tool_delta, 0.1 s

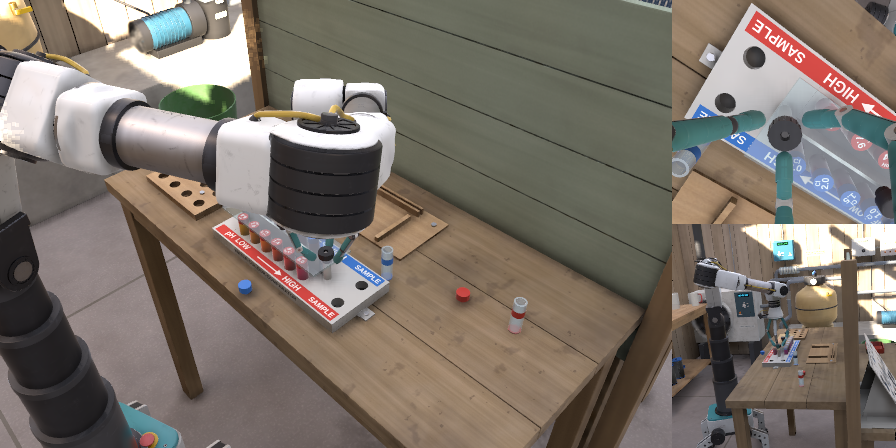R -43 725 799, 0 100 0, -75 0 67, 36, tips 0 -25 199, 21 12 199, -21 12 199. Base. Camera 814, -2 64 77, 100 4 0

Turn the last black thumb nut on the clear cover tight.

R500501499500500424501t500500500i500500500m500500500 B500500500
